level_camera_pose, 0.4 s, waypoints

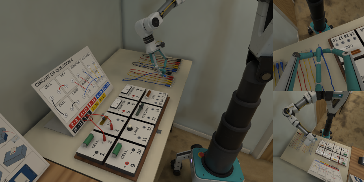R 160 591 960, 42 88 -22, -88 33 -33, 15, tips 0 2 197, 16 12 198, 18 -10 178. Base. Camera 711, 0 60 80, 100 0 0
R540648490542588478412533467015t500500500i500500500m500500500 B500500500

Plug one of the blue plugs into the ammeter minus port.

R524636476500600497410498457000t500509496i485489494
